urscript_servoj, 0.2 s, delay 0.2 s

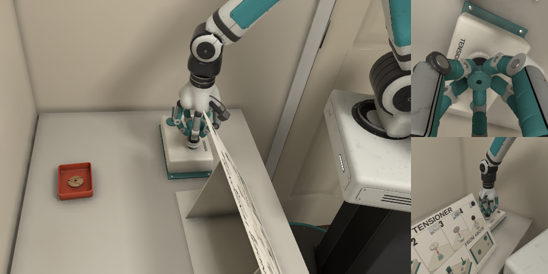R joints 1 21 122 1 38 14, 501 -2 896, 0 1 -100, 97 -26 0, 25, tips 0 -20 146, 20 -6 146, 12 16 147, -12 16 146, -20 -7 146. Torso joints 660. Base. Camera 485 765 1550, -1 -75 -66, -99 -9 12
servoj([0.0103, 0.3589, 2.1243, 0.0103, 0.6550, 0.2401])
rq_move(215)
set_thumb([0.000, -0.020, 0.146])
set_index([0.020, -0.006, 0.146])
set_middle([0.012, 0.016, 0.147])
set_ring([-0.012, 0.016, 0.146])
set_little([-0.020, -0.007, 0.146])
set_torso([0.660])
set_base([0.000, 0.000, 0.0000])

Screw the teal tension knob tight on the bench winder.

servoj([0.0097, 0.3586, 2.1237, 0.0070, 0.6575, 0.2007])
rq_move(207)
set_thumb([0.000, -0.024, 0.146])
set_index([0.022, -0.007, 0.146])
set_middle([0.014, 0.019, 0.147])
set_ring([-0.014, 0.019, 0.147])
set_little([-0.024, -0.008, 0.146])
